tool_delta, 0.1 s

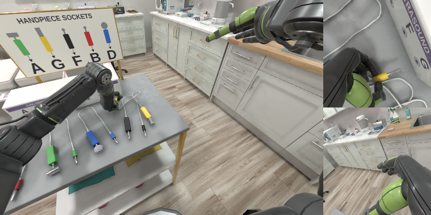R 170 90 390, -50 50 71, 79 -8 61, 96, tips 15 -12 123, 21 106 124, 4 106 125, -13 107 122, -28 104 102. L -215 427 486, 40 71 58, 64 -67 37, 3, tips 18 -34 107, 18 -58 108, 6 -45 64, -10 -43 57, -21 -41 52. Base. Camera 1306, 0 69 72, 100 0 0

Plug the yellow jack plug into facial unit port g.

R500500500 L506501499501500500497t500496499i501504498m500500501r500500499l500500500 B500500500
